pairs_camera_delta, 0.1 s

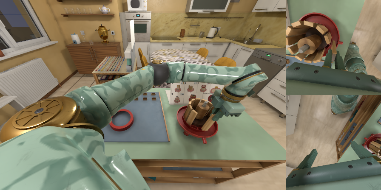R 413 200 49, 0 77 64, -65 -49 59, 110. L 336 102 447, 0 77 64, -3 64 -76, 11. Base. Head 50 40. Camera 563, 0 -77 -64

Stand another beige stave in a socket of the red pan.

R: position x=+0 y=+0 z=+0 | L: position x=-1 y=-1 z=+15 grip=-11 | base forward=+0 left=+0 turn_left=+0.0
